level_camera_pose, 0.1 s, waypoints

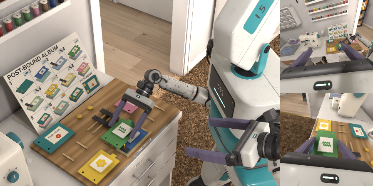R -85 1198 1121, -51 56 -65, -79 0 61, 99. L 162 798 720, -78 37 50, 56 6 83, 128. Base. Camera 1279, -1 66 75, 100 1 0
R479800530449556435421500561099 L541700430422537550556506583128 B500500500

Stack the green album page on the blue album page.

R482800532450557435421500561090
